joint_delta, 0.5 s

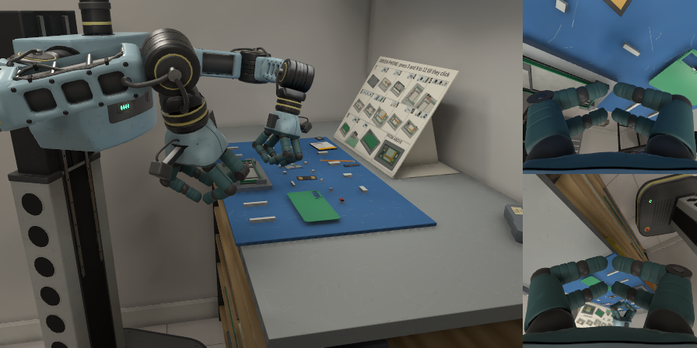R joints 78 85 -66 112 108 -88 -140, 418 -321 139, 7 33 -94, -98 19 0, 4, tips 19 -10 109, 19 10 109, -19 9 109, -19 -10 109. L joints 80 39 -83 102 -80 84 26, 425 74 55, -19 -27 -94, 82 -58 0, 5, tips 19 11 108, 19 -10 108, -19 -10 108, -19 10 108. Torso joints 651. Base. Camera 651 -918 401, -23 91 -33, 97 24 -1

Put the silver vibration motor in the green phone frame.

R500501500500501500499501i500501500m500500500r500500500 L514391507259474462601502t500501501i500498501m500498501r500502501 B500500500
